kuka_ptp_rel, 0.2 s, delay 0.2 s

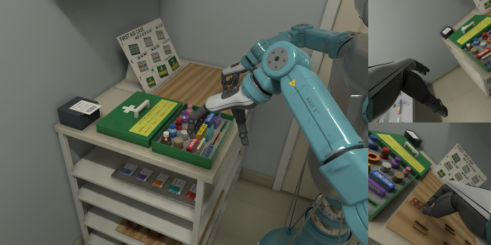R joints 79 66 -81 127 42 -77 76, 479 -279 110, 2 0 -100, 98 -18 2, 0, tips 15 39 125, 16 54 126, 6 44 68. L joints 88 74 -51 127 77 -92 48, 441 321 293, 0 0 -100, -100 0 0, 96, tips 15 12 123, 21 -106 124, 4 -106 125. Torso joints 294. Base. Camera 396 864 680, 19 -81 -55, -97 -26 4

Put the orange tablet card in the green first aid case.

R: PTP_REL {A1 0.50, A2 -9.86, A3 -1.07, A4 -1.97, A5 -1.40, A6 -6.56, A7 5.12}
L: PTP_REL {A1 -0.24, A2 0.10, A3 -0.12, A4 0.13, A5 -0.16, A6 0.25, A7 0.07}
SET_torso({t1 1.5})
